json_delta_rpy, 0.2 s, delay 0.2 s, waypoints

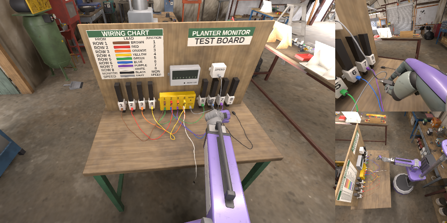R 671 -307 1019, 67 -8 -73, -7 -100 5, 0, tips 15 37 122, 16 61 122, 7 32 69, -8 29 63, -17 31 56. Base. Camera 38 154 1692, 73 -14 -67, -19 -98 0

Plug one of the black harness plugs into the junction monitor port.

{"arm": {"position": {"x": 20.1, "y": -4.0, "z": 0.1}, "rotation": {"roll": 0.2, "pitch": -0.2, "yaw": 0.3}, "thumb": {"thumb_x": 1.3, "thumb_y": 18.0, "thumb_z": -7.0}, "index": {"index_x": 2.6, "index_y": -17.1, "index_z": -4.9}, "middle": {"middle_x": 0.0, "middle_y": 0.9, "middle_z": 0.0}, "ring": {"ring_x": -0.4, "ring_y": 0.2, "ring_z": -1.0}, "little": {"little_x": 0.2, "little_y": 0.0, "little_z": 0.0}}, "base": {"forward": -20.2, "left": 5.1, "turn_left": 0.1}}
